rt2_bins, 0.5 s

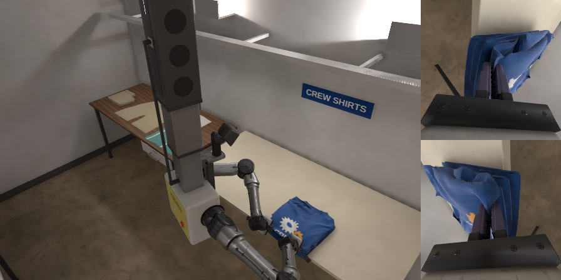R 455 -336 82, 67 19 -72, -70 -20 -69, 8. L 403 -147 83, 67 19 -72, 70 19 69, 6. Base. Camera -387 -1112 1529, 35 75 -55, 88 -46 -7

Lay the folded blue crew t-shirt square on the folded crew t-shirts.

0 121 126 127 133 110 128 240 121 126 127 133 110 128 244 128 128 128
